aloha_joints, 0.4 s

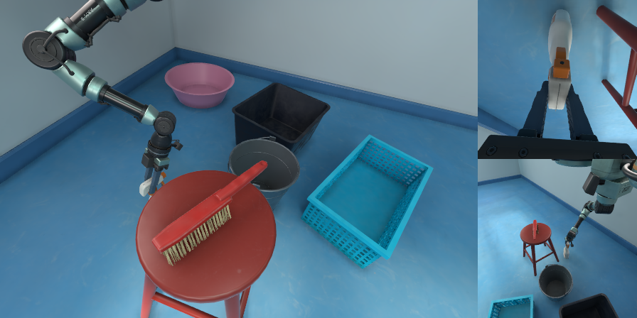R joints 129 65 -147 117 -164 78 -42, 109 -248 248, -17 -37 -91, 91 -42 0, 24. Torso joints 164. Camera 484 -605 882, -15 68 -71, 95 31 9
[2.259, 1.139, -2.560, 2.047, -2.855, 1.369, -0.733, 0.30, 0.164]

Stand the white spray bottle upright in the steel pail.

[2.280, 1.207, -2.519, 2.177, -2.810, 1.442, -0.742, 0.00, 0.165]
